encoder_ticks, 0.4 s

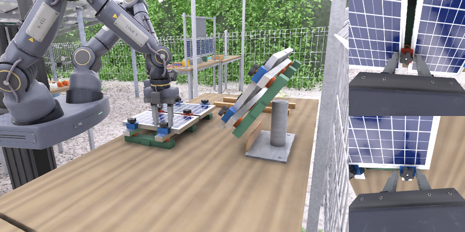R joints -22 50 -6 92 -20 46 132, 491 -57 90, 0 0 -100, 99 -14 0, 43. L joints 14 38 30 116 -54 48 -140, 403 149 90, 1 0 -100, -25 -97 0, 43. Torso joints 577. Base. Camera 753 -857 362, -26 92 -29, 97 25 -5
1793,2613,1985,3095,1816,2577,3546,43,2208,2483,2386,3370,1428,2598,458,43,577,0,0,2048

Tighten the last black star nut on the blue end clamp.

1804,2616,1998,3088,1804,2584,3494,43,2130,2462,2289,3369,1489,2557,891,43,577,0,0,2048
